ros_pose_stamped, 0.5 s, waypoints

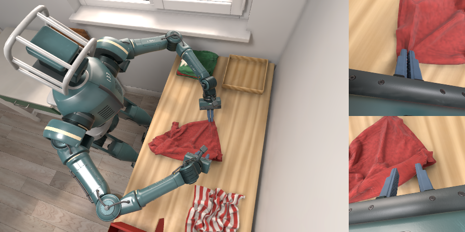R 557 -86 108, 10 59 -80, 99 -9 5, 35. L 544 138 26, 18 -54 -83, -95 -31 0, 3. Base. Camera 627 -311 1045, -25 37 -89, 94 29 -14
right_pose: {position: {x: 0.5574, y: -0.0864, z: 0.1079}, orientation: {x: -0.697, y: -0.645, z: -0.248, w: 0.190}}
right_gripper: {position: 0.0347}
left_pose: {position: {x: 0.5436, y: 0.1381, z: 0.0262}, orientation: {x: 0.773, y: -0.561, z: 0.241, w: 0.172}}
left_gripper: {position: 0.0035}
base: {forward: 0.0000, left: 0.0000, turn_left: 0.000}

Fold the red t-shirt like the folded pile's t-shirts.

right_pose: {position: {x: 0.5807, y: -0.0283, z: 0.0894}, orientation: {x: -0.661, y: -0.662, z: -0.259, w: 0.241}}
right_gripper: {position: 0.0332}
left_pose: {position: {x: 0.5643, y: 0.1600, z: 0.0261}, orientation: {x: 0.747, y: -0.598, z: 0.230, w: 0.180}}
left_gripper: {position: 0.0028}
base: {forward: -0.0001, left: 0.0000, turn_left: 0.000}
